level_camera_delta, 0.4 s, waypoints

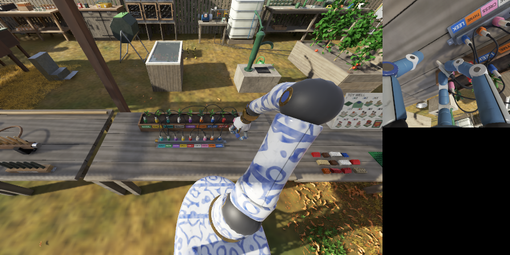R 280 642 483, -4 98 20, -51 -19 84, 35, tips 0 -53 146, 11 -1 142, -13 0 144. Base. Head 0 51. Camera 825, 0 78 63, 100 0 0

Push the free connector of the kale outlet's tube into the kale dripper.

R487493604544507528485t500500500i482499491m519498490 B500500500 E500500
